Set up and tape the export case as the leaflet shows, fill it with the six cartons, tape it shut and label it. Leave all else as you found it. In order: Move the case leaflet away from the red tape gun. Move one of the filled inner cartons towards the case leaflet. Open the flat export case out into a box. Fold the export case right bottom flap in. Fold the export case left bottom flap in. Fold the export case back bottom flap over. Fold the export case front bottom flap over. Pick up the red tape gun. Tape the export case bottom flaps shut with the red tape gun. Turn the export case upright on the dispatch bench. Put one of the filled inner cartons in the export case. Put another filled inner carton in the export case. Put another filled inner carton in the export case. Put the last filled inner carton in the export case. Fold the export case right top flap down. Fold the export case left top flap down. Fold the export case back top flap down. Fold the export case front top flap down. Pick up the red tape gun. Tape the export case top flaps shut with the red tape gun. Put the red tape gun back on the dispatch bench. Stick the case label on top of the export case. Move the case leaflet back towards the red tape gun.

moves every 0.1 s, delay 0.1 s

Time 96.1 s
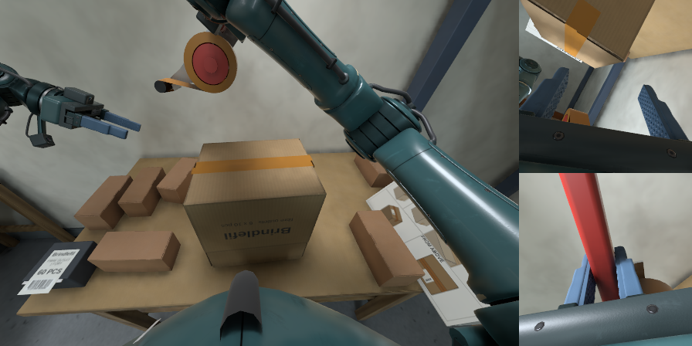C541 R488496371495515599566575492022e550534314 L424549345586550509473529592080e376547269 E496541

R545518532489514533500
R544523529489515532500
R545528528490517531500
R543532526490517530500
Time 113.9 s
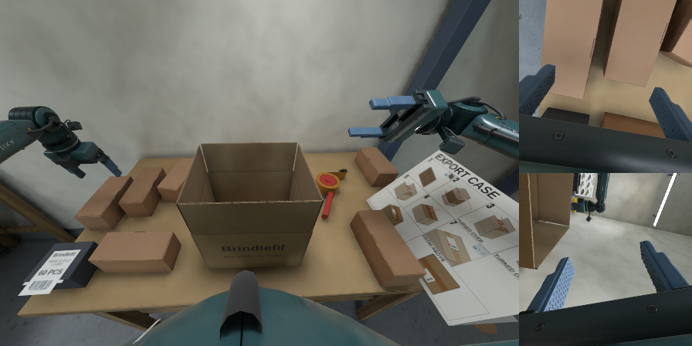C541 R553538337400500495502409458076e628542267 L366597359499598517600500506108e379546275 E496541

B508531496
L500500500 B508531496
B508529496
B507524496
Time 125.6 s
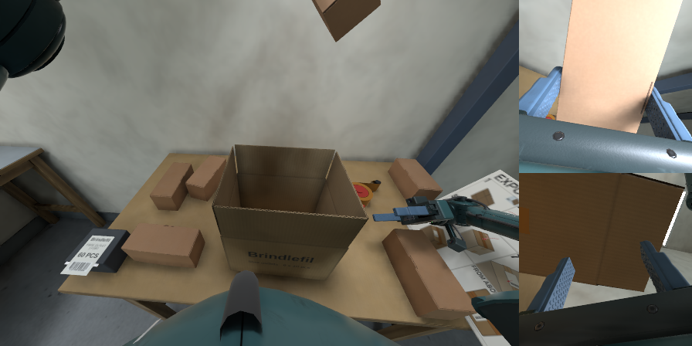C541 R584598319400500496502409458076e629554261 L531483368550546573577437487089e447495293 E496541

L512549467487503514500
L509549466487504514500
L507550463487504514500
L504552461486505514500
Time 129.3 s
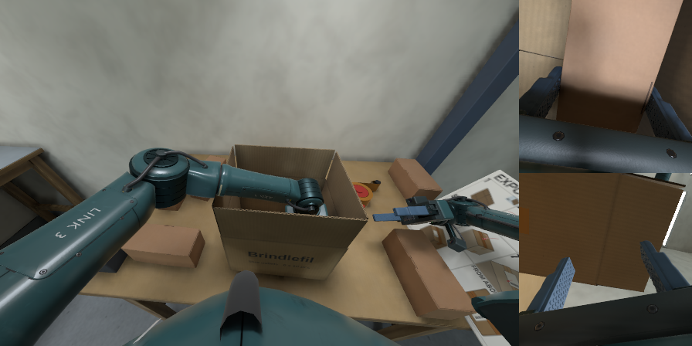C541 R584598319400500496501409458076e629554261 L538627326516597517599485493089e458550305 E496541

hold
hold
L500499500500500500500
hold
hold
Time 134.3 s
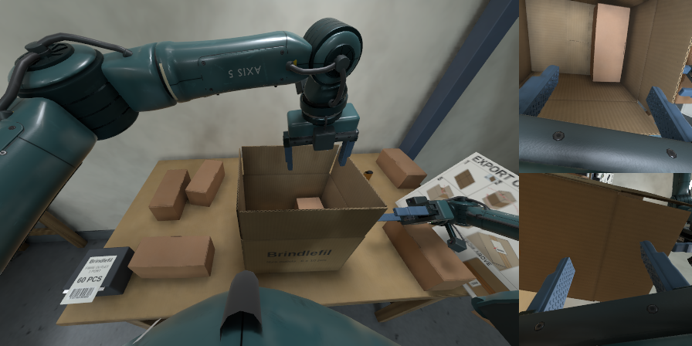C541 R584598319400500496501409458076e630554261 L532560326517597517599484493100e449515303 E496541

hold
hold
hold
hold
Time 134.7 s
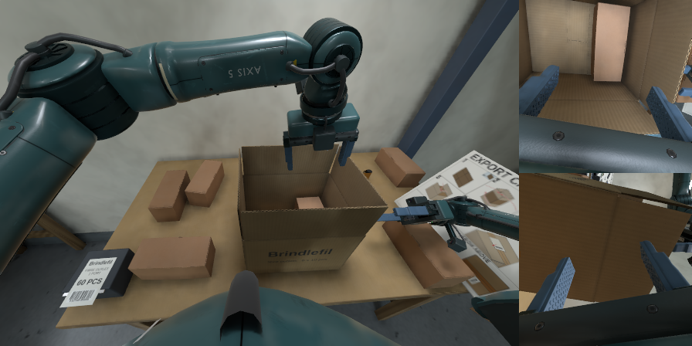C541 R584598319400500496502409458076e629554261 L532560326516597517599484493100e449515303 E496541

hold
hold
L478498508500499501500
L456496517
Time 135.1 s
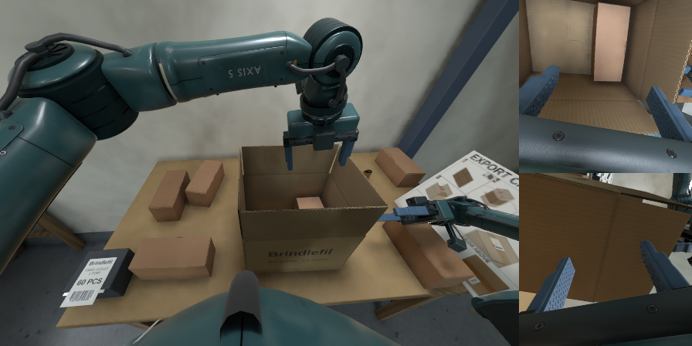C541 R584598319400500496502409458076e629554261 L532560326516597517599484493100e449515303 E496541

L444496521500498501500
L446496520500498502500
L448496520
L449496520499499502500
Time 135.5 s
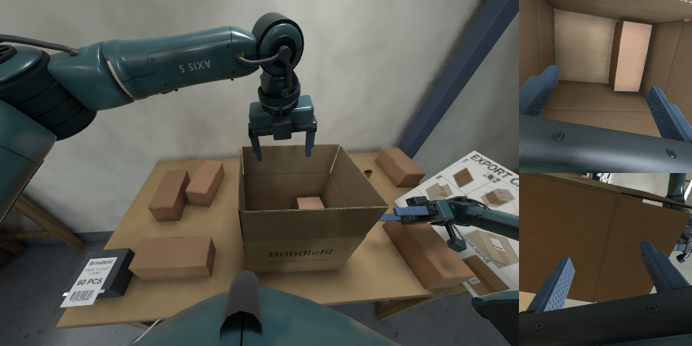C541 R584598319400500496502409458076e629554261 L509558335514598517599487496100e428516302 E496541

L449498520499498502500
L451500518500498502500
L451504518500498502500
L452506518500498502500
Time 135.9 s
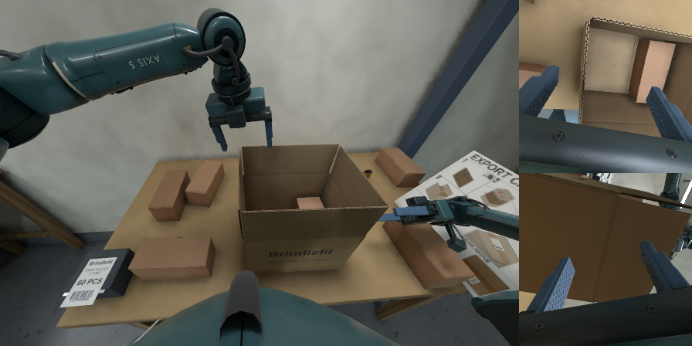C541 R584598319400500496502409458076e629554261 L490557342512598517599489498100e417517300 E496541

L452510519500498502500
L451513520500498503500
L451516519
L451518519500498502500
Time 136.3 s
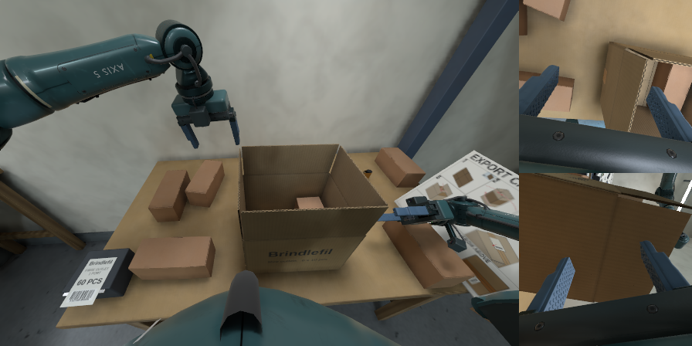C541 R584598319400500496502409458076e629554261 L470561350508598517600491501100e406521296 E496541

L451522519500498502500
L451525519500498502500
L453528519501498502500
L452530519501498502500
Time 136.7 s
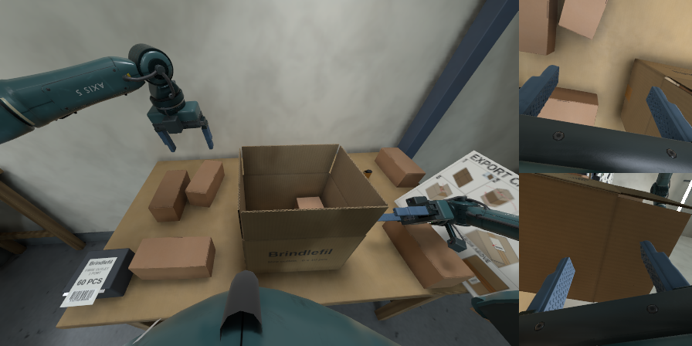C541 R584598319400500496502409458076e629554261 L449570358506598517600494503100e397527292 E496541

L454531518501498502500
L454531517500498503500
L455531517500498502500e496510498
L455530518501498502500
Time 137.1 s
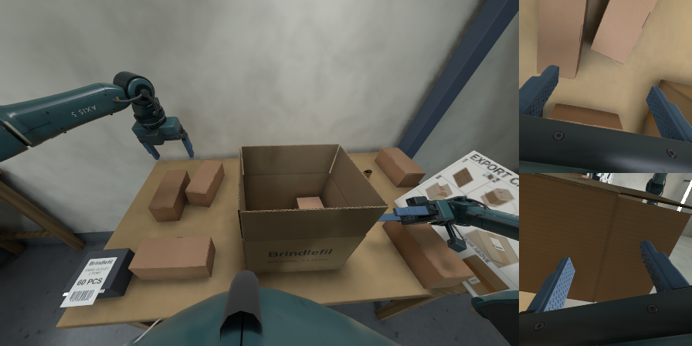C541 R584598319400500496501409458076e629554261 L427585366502599517600497506100e393534289 E496541

L454531518501498502500
L458529516500498502500
L474518510
L492505504501500501500
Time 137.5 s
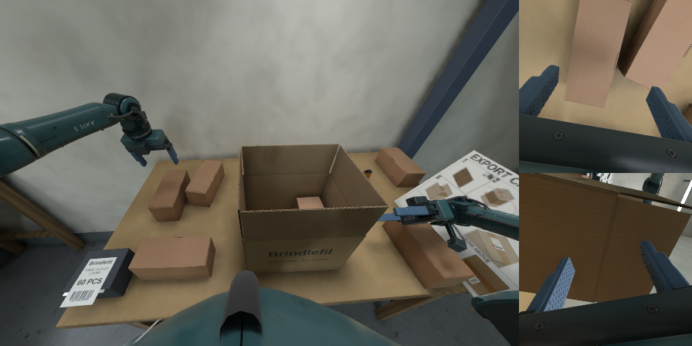C541 R584598319400500496501409458076e629554261 L410596372499599517600499508100e393538290 E496541

hold
L501499500
hold
hold
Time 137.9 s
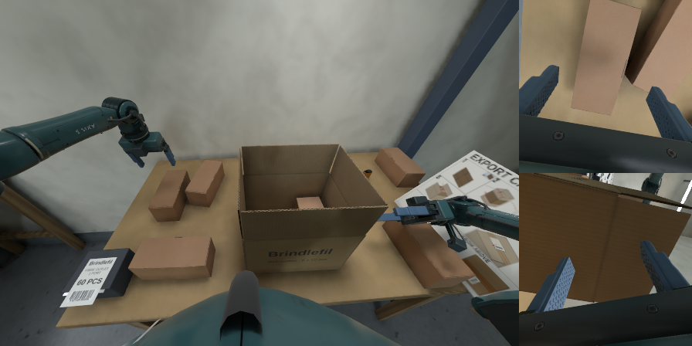C541 R584598319400500496502409458076e629554261 L408598373499598518600500508100e393539290 E496541

L500521500
L500542500500501500500
L500551500
L500547501
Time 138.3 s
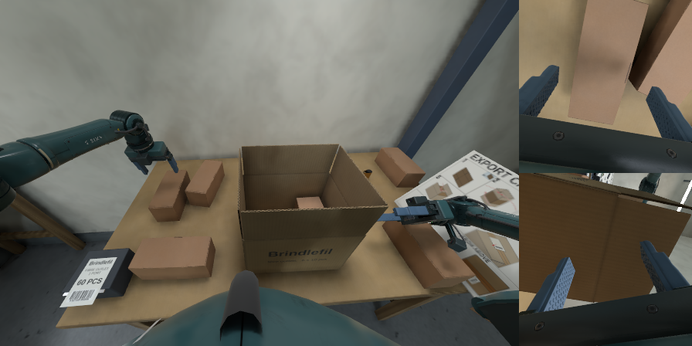C541 R584598319400500496502409458076e629554261 L408612373499599517600500508100e395545291 E496541

L501541501
L500536500
L500531500
L500526500
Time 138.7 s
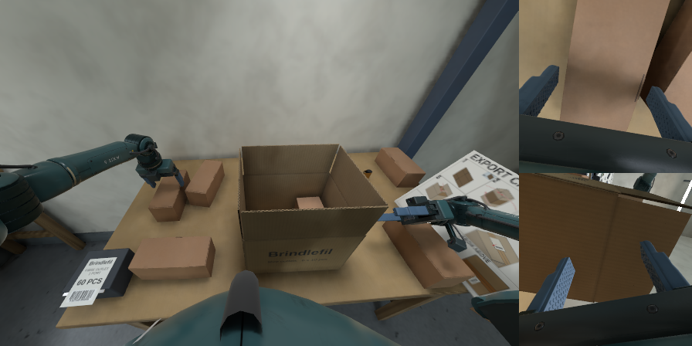C541 R584598319400500496502409458076e629554261 L408626373499598517600500507100e397551292 E496541

L500515500
hold
hold
L500500500500500500476
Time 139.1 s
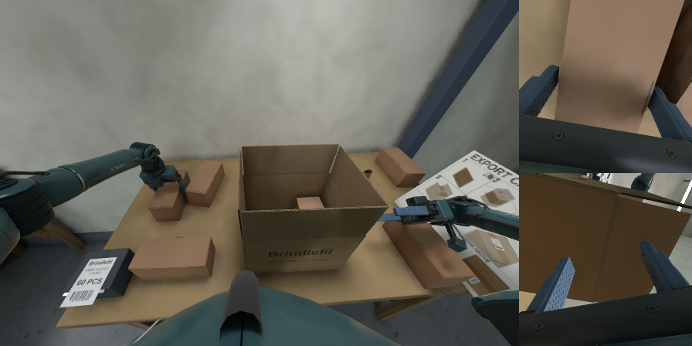C541 R584598319400500496502409458076e629554261 L408631373499598517600500507100e399555292 E496541

hold
hold
hold
hold
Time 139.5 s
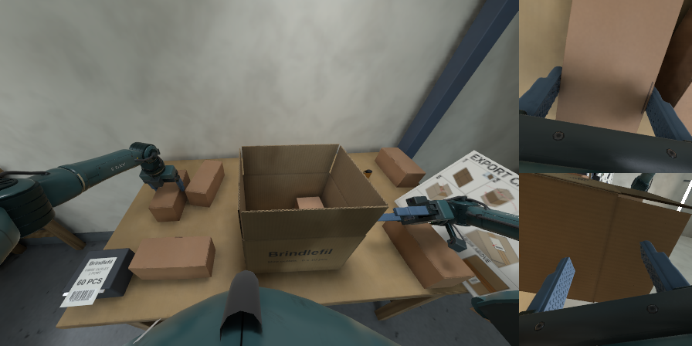C541 R584598319400500496502409458076e629554261 L408631373499598517600500507089e399555292 E496541

hold
L500485500
L500469500
L500451501501500501500
L501442500501500501500
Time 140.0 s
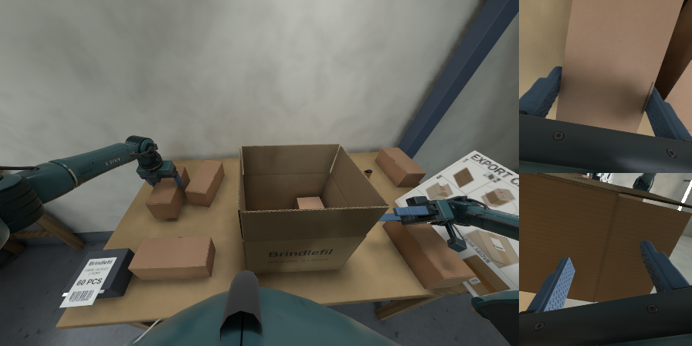C541 R584598319400500496502409458076e629553260 L408624373499599517600500507089e398552292 E496541

L500436501502500501500
L499438500502500501500
L500439500502500502500
L500440500
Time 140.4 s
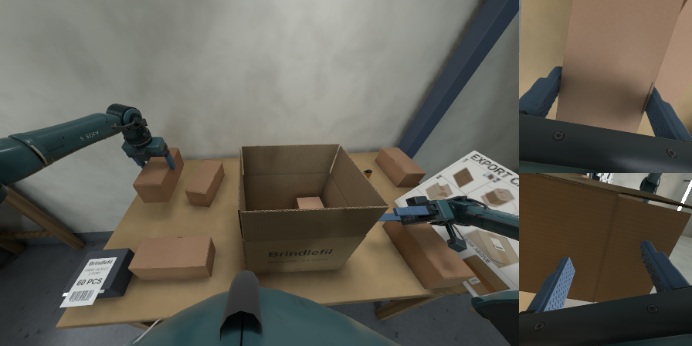C541 R584598319400500496502409458076e629553261 L408599373497598519600502507089e393541290 E496541

L501440500502500502500e500471498
L501442499
L504445498502500502500
L508449496
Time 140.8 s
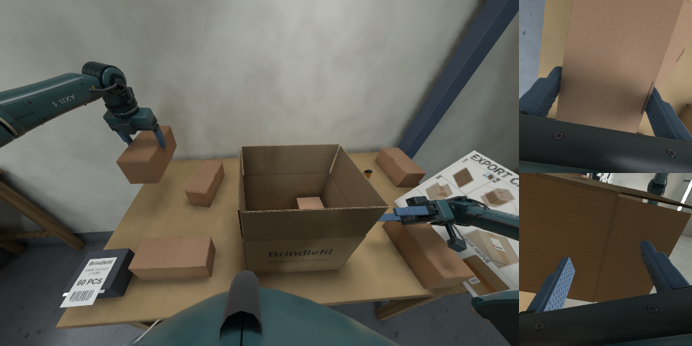C541 R584598319400500496502409458076e629554261 L409572373494598521600505508089e394528289 E496541

L512454493502500502500
L514458491
L518462488501500502500
L522466486501500502500
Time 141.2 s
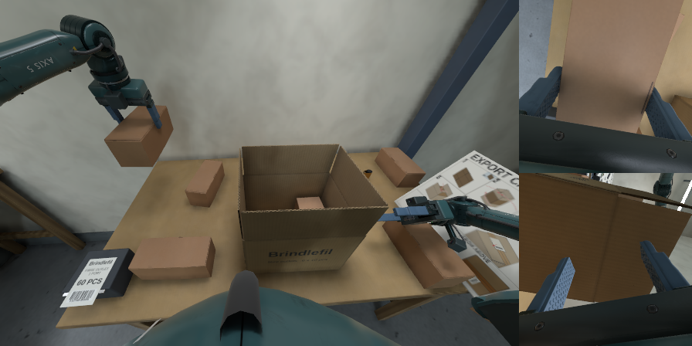C541 R584598319400500496502409458076e629554261 L413556370492597522599506508089e394522288 E496541

L527470484502500502500
L529474482
L533479480501500501500
L536482477501500501500
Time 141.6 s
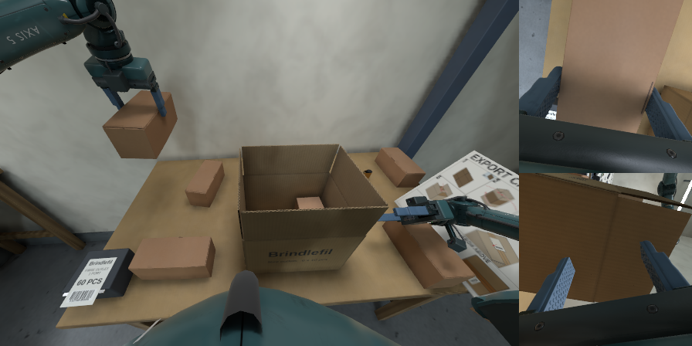C541 R584598319400500496502409458076e629554261 L426544362489596524599509508089e396515287 E496541

L540486475501500502500
L544490472501500502500e508487500
L548494471
L549497470501500501500
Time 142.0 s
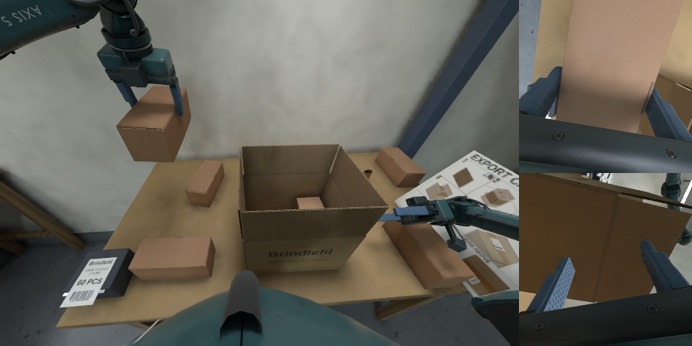C541 R584598319400500496502409458076e629554261 L442540353487596526599511509089e398511287 E496541

L549499469501500501500
L549499469501500502500e520484505
L549498469501500502500e525477503
L550498469501500502500e529479504
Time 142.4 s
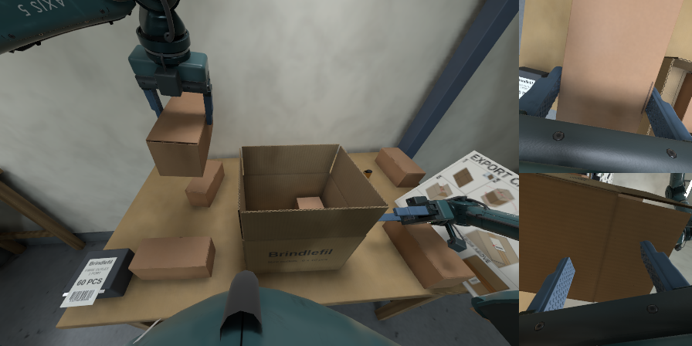C541 R584598319400500496502409458076e629554261 L462540340484595528599514509089e405506289 E496541

L550499469e532484506
L546499471501500501500
L529499482501500501500
hold
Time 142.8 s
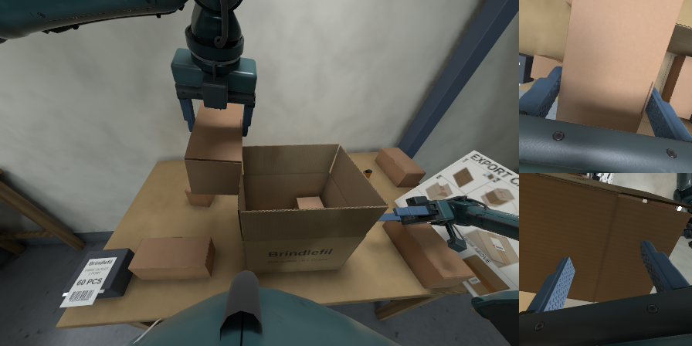C541 R584598319400500496502409458076e629554261 L482540327483594529598515510089e418499291 E496541

hold
hold
L500498500
hold
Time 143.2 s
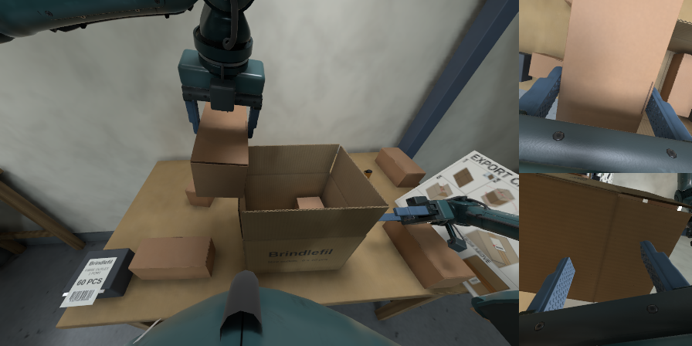C541 R584598319400500496502409458076e629553261 L483540327483594529598515510089e420498292 E496541

L501497499
hold
hold
hold
B500498500
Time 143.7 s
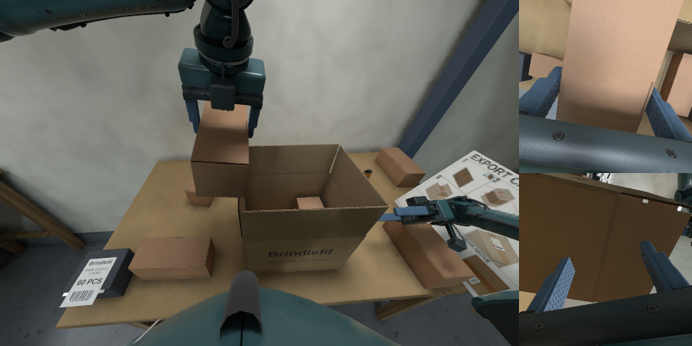C541 R584598319400500496502409458076e629553261 L483540327483594529598515510089e420498292 E496541

B500492500
B500484500
B500476500
B500471500
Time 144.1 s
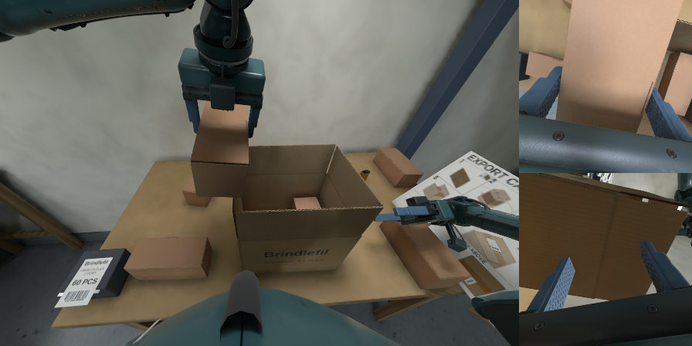C541 R584598319400500496501409458076e629554261 L483540327483594529598515509089e421498292 E496541

B500468501
B500469501
B500472500
B500478500
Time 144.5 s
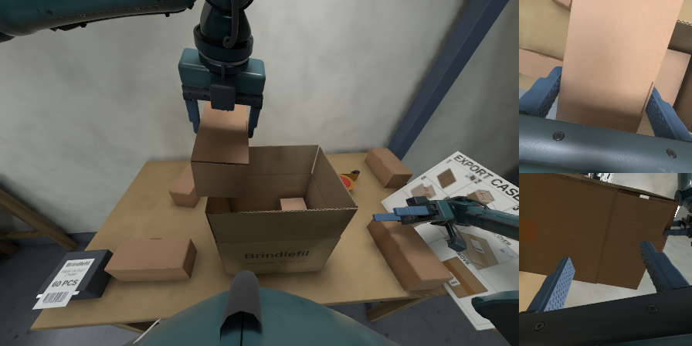C541 R584598319400500496502409458076e627553261 L483540327482594529598515509089e419498292 E496541

B500486500
hold
hold
hold
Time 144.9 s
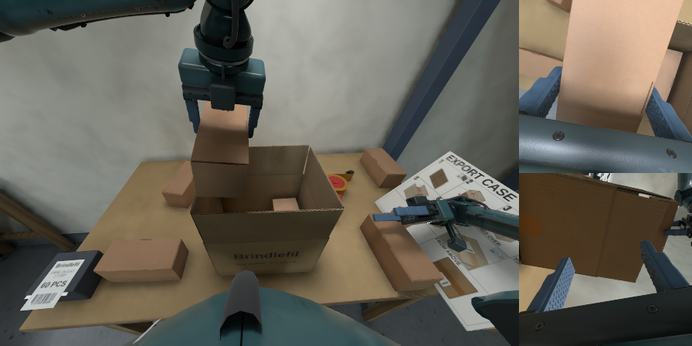C541 R584598319400500496502409458076e629553261 L483540327482594529598516510089e420498292 E496541

hold
hold
hold
hold
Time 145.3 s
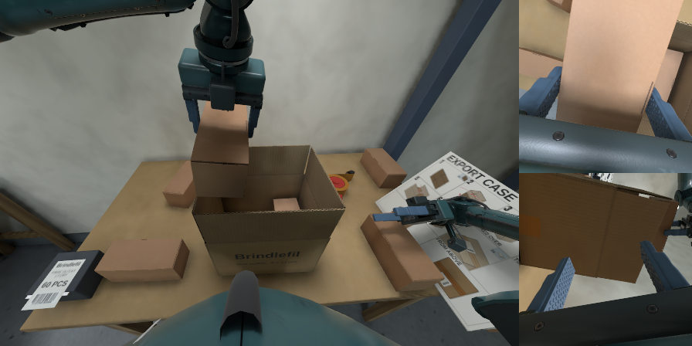C541 R584598319400500496502409458076e629553261 L483540327483594529598515509089e420498292 E496541

hold
L500487515496494508500e524485497
L499475530493487515500e551474495
L500470535493485517500e563475493
L499473531494488516500e562486493
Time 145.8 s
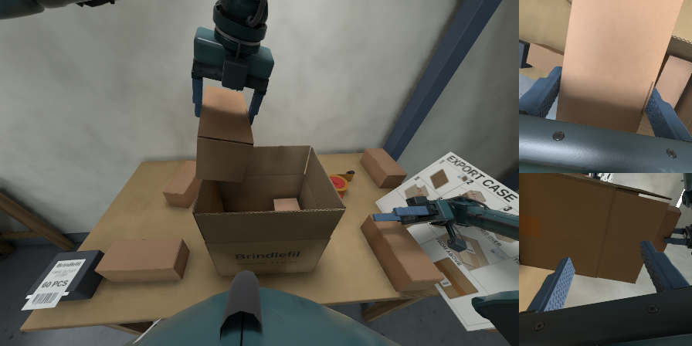C541 R584598319400500496501409458076e629554261 L483534335467593519594529519089e430493291 E496541

L497476525495490513500e559495494
L498484514498494508500e539499495
L500494503501498503500e512495494
L500507490504504496500e482485490
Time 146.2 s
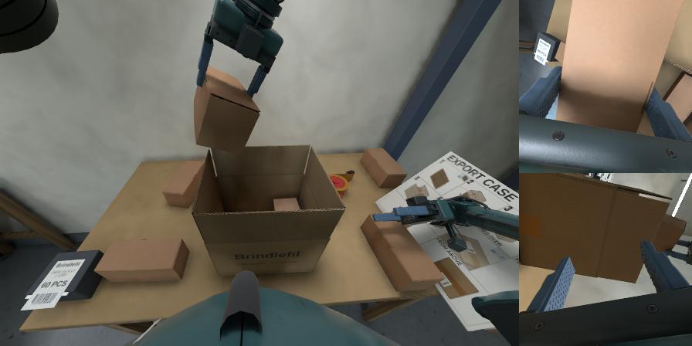C541 R584598319400500496502409458076e629553260 L483526343452587508586544527089e452490289 E496541

L499516479505509490500e460481486
L499521470506512487500e447484484
L501524465507513484500e443490484
L503525465507513484500e445500488
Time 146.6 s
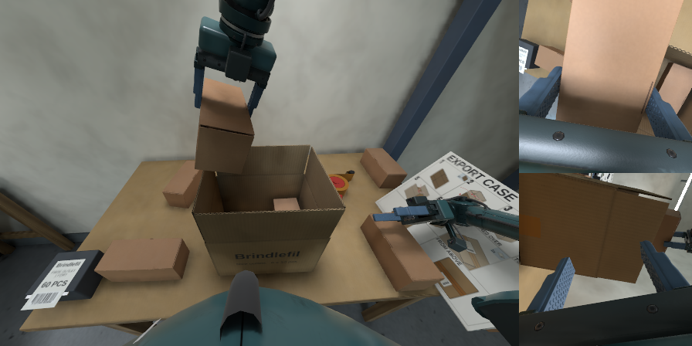C541 R584598319400500496502409458076e629553261 L483535333472593524595525516089e432483282 E496541

L502516476504509490500e464505495
Le487503499
L501499500500500500500
hold
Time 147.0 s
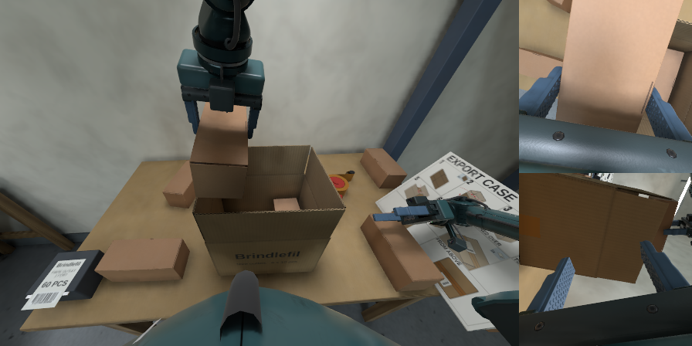C541 R584598319400500496502409458076e629553261 L483540327483594529598515509089e423484281 E496541

hold
hold
hold
hold
L499498499
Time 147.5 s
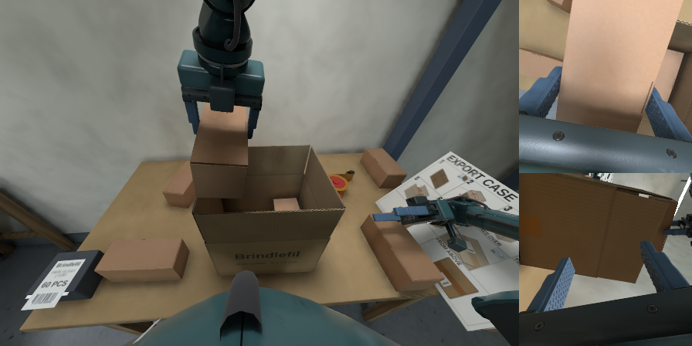C541 R584598319400500496502409458076e629553261 L483540327482594530598515509089e423484281 E496541

hold
hold
hold
L500516501500501500500
